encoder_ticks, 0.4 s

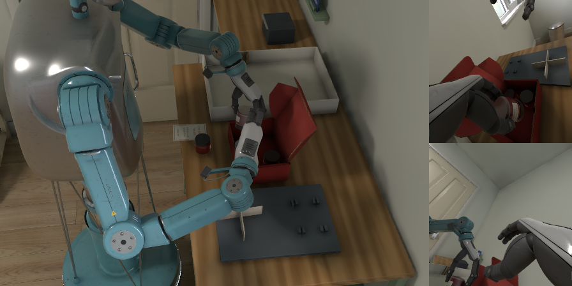R joints 9 31 -4 106 122 -54 -59, 432 -143 1094, 18 88 -45, 41 35 84, 64, tips 15 8 124, 21 86 125, 4 86 125. L joints 41 23 -48 104 41 -74 15, 465 39 959, -7 -8 -99, -76 65 0, 45, tips 15 -15 124, 21 -76 125, 4 -75 125. Torso joints 390. Base. Camera 205 -1073 2049, 10 68 -73, 99 -13 1
2153,2406,2001,3250,3436,1432,1379,64,15,8,124,21,86,125,4,86,125,2517,2305,1507,3229,2516,1211,2215,45,15,-15,124,21,-76,125,4,-75,125,390,0,0,2048

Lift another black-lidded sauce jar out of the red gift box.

2150,2405,2000,3252,3435,1433,1378,64,15,7,124,21,86,125,4,86,125,2443,2314,1633,3235,2671,1263,2302,30,16,-32,121,20,-65,123,4,-68,123,390,0,0,2048
